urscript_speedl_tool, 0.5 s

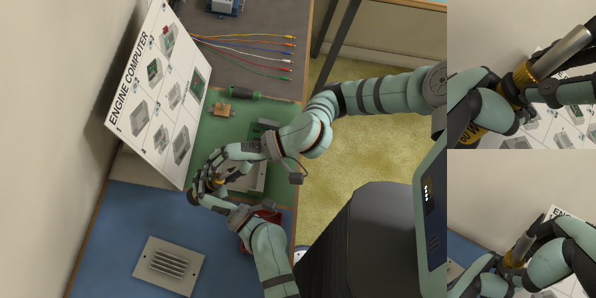R 40 747 366, -46 84 -31, -89 -41 20, 17, tips 12 24 104, 19 55 105, 3 53 104. L 10 784 407, -23 -8 97, 96 13 24, 0, tips 11 -39 101, 17 -36 103, 3 -38 103. Base. Camera 1736, 6 86 50, 100 -6 0

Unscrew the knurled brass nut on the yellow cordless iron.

speedl(in_tool([0.001, 0.001, 0.002, 0.25, 0.00, -0.53]), a=5) # right
rq_move(245) # right
set_thumb([-0.001, -0.016, 0.007]) # right
set_index([0.000, 0.010, 0.005]) # right
set_middle([0.000, 0.006, 0.003]) # right
speedl(in_tool([0.000, 0.000, -0.001, 0.00, 0.00, 0.00]), a=5) # left
rq_move(255) # left
set_thumb([0.002, 0.000, 0.000]) # left
set_index([0.000, 0.000, -0.002]) # left
set_middle([0.000, 0.000, 0.000]) # left
set_base([0.000, 0.000, 0.000])
